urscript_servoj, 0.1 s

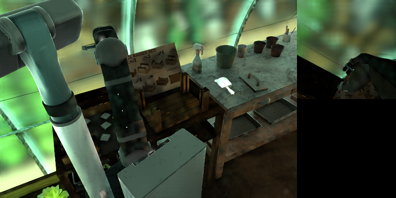R joints 21 15 92 27 8, 643 -207 368, 18 2 -98, 88 -46 15, 35, tips 15 22 124, 24 72 125, 6 72 125. Torso joints 679. Base. Camera -378 215 908, 65 -44 -62, -62 -78 -10
servoj([0.3724, 0.2540, 1.6107, 0.4735, 0.1336])
rq_move(162)
set_thumb([0.015, 0.022, 0.124])
set_index([0.024, 0.072, 0.125])
set_middle([0.006, 0.072, 0.125])
set_torso([0.679])
set_base([0.000, 0.000, 0.0000])

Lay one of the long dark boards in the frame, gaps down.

servoj([0.3418, 0.3684, 1.5661, 0.3963, 0.1374])
rq_move(161)
set_thumb([0.015, 0.022, 0.125])
set_base([0.000, 0.000, -0.0001])
